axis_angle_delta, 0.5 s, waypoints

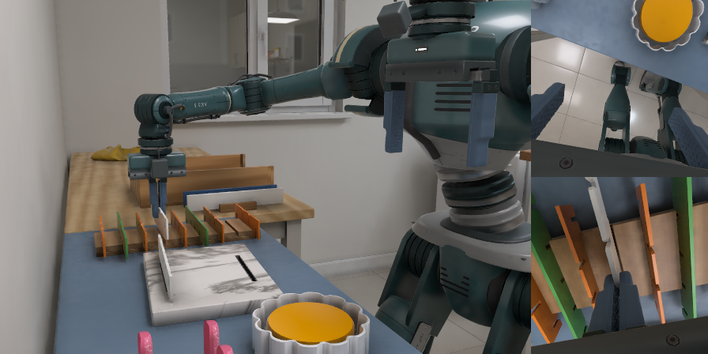R 451 -394 67, 0 0 -100, -99 13 0, 3. L 299 182 253, 0 0 -100, 0 -100 0, 110. Base. Camera 721 576 324, -46 -87 -19, -88 47 0

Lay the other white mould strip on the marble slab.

right position: -1.1 3.9 4.9; rotation: -0.09 -0.03 -1.00 0.5; gripper: 0.0
left position: 0.0 0.0 0.0
base: 0.0 0.0 0.0
